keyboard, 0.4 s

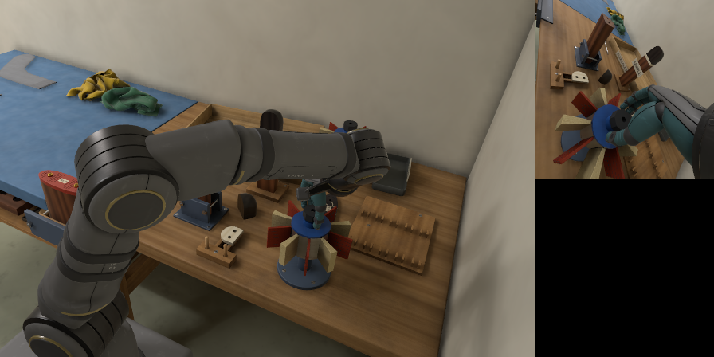R 109 485 579, -1 100 0, -24 0 97, 45, tips 13 10 105, 18 67 105, 4 67 105. Base. Camera 636, 3 58 81, 100 -6 0

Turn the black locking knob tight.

> r1 q1 x13 thumb 0 4 0 index 0 -5 0 middle 0 -5 0
